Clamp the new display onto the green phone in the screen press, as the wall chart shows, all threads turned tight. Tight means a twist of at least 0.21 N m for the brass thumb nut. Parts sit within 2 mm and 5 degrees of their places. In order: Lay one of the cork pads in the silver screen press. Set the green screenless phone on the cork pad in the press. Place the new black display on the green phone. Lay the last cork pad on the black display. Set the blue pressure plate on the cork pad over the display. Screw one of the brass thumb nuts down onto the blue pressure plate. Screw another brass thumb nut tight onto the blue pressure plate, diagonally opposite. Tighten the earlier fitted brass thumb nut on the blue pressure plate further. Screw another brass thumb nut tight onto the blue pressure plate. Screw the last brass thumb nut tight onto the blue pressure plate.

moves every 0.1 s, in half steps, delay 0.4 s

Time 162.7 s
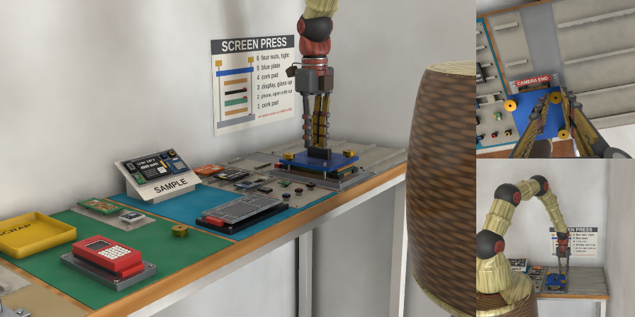C514 R544573579500600500580500559026e569420520

R499496497500494500510
R500496496502480501509
R500496496502444501500
R500496496500406500500
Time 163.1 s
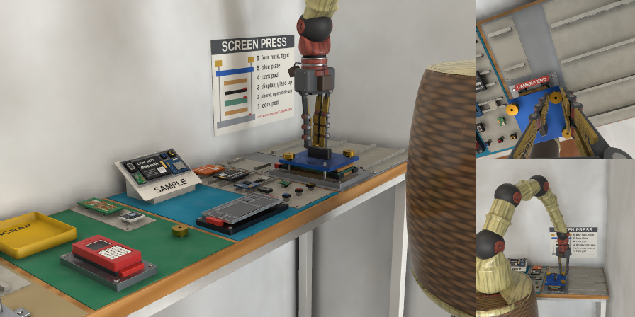C514 R544573579500600500583500555026e569420520

R502496497500386500500
R502496497500382500500
R502496497500382500500
R501496498500380500500
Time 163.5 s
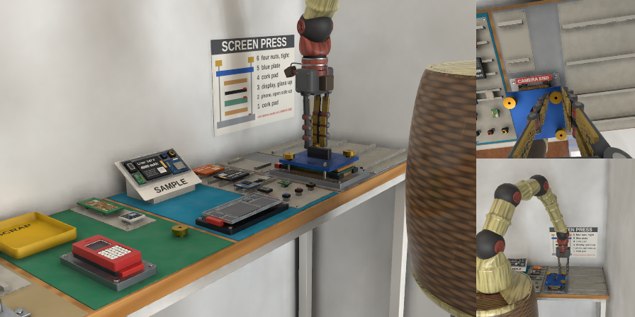C514 R544573579500600500566500575033e569420520

R501496498500380500500
R501496498500382500500
R500496496500382500500
R500496496500382500500
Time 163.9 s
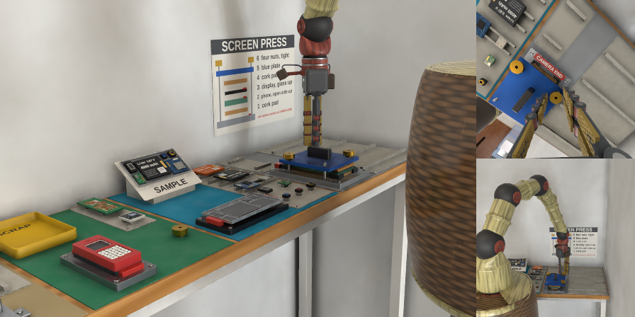C514 R544573578500600500489500599035e569420520

R502496497500382500500
R501498498500382500500
R501498498500382500500
R499496497500380500500
